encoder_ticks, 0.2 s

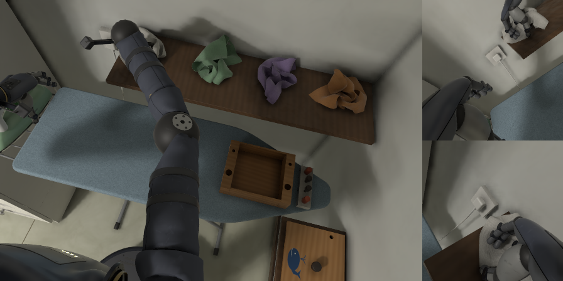R joints 80 -9 -76 35 59 -56 21, 716 102 1125, 0 0 -100, 90 44 0, 36, tips 15 21 124, 24 73 125, 6 72 125, -10 40 66, -21 39 59. L joints 19 51 -15 133 32 -85 41, 489 271 1144, 18 0 -98, -98 0 -18, 96, tips 15 12 123, 21 -106 124, 4 -106 125, -13 -107 122, -28 -104 102. Torso joints 867. Base. Camera 120 -253 1833, 47 5 -88, 22 -97 7
2963,1947,1184,2452,2725,1412,2283,36,15,21,124,24,73,125,6,72,125,-10,40,66,-21,39,59,2260,2628,1875,3559,2416,1083,2512,96,15,12,123,21,-106,124,4,-106,125,-13,-107,122,-28,-104,102,867,0,0,2048

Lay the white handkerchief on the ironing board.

2965,1930,1188,2417,2733,1409,2269,37,15,21,124,24,72,126,6,73,125,-10,40,67,-21,39,59,2261,2628,1875,3556,2417,1084,2511,96,15,12,123,21,-106,124,4,-106,125,-13,-107,122,-28,-104,102,867,0,0,2048
